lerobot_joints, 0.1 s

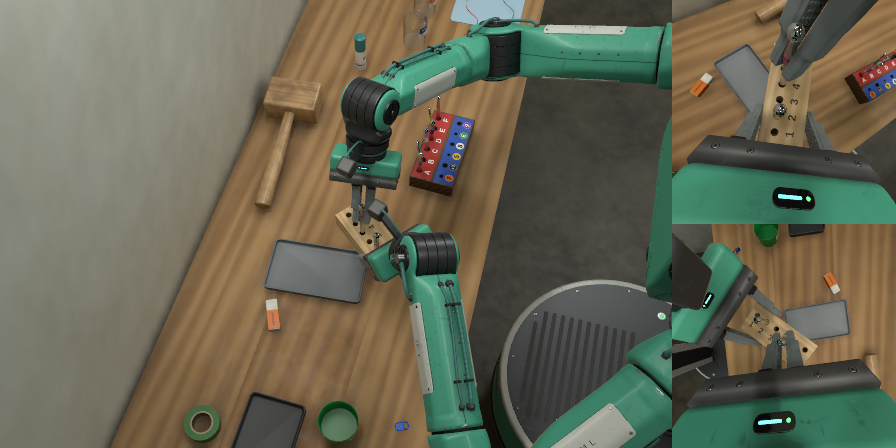R joints 74 5 -59 80 79 -93 154, 611 120 210, -4 42 -91, 100 8 0, 8. L joints 62 50 -61 123 62 -72 -153, 569 145 149, 45 -38 -81, -65 -76 0, 60. Torso joints 587. Camera 409 748 1311, 19 -47 -86, -96 -29 -5
{"right_j1.pos": 74.4, "right_j2.pos": 5.2, "right_j3.pos": -58.6, "right_j4.pos": 80.5, "right_j5.pos": 79.4, "right_j6.pos": -93.1, "right_j7.pos": 153.9, "right_grip.pos": 7, "left_j1.pos": 62.0, "left_j2.pos": 50.2, "left_j3.pos": -61.2, "left_j4.pos": 123.1, "left_j5.pos": 62.3, "left_j6.pos": -72.2, "left_j7.pos": -152.9, "left_grip.pos": 54, "t1.pos": 587.1}

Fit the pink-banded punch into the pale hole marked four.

{"right_j1.pos": 73.9, "right_j2.pos": 5.3, "right_j3.pos": -58.8, "right_j4.pos": 80.7, "right_j5.pos": 79.1, "right_j6.pos": -92.8, "right_j7.pos": 153.9, "right_grip.pos": 0, "left_j1.pos": 61.9, "left_j2.pos": 50.2, "left_j3.pos": -61.1, "left_j4.pos": 123.2, "left_j5.pos": 62.2, "left_j6.pos": -72.1, "left_j7.pos": -152.9, "left_grip.pos": 45, "t1.pos": 587.2}
